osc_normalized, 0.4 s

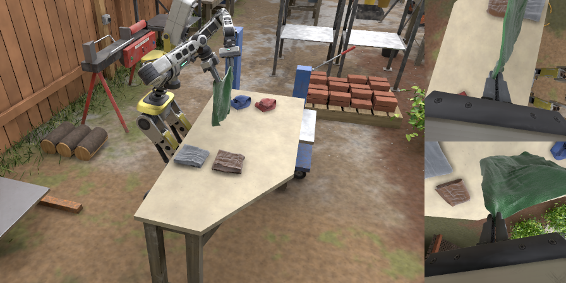R 384 -227 1112, 42 10 -90, -4 99 9, 4. L 387 17 1068, 22 -48 -85, -98 -6 -21, 3. Base. Camera 831 -1738 1803, -25 79 -56, 95 30 1

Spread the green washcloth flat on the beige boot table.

[-0.007, 0.032, -0.042, 0.086, 0.013, 0.135, 0.93, -0.052, 0.070, 0.162, 0.155, -0.044, 0.043, 0.94, 0.000, 0.000, 0.000]
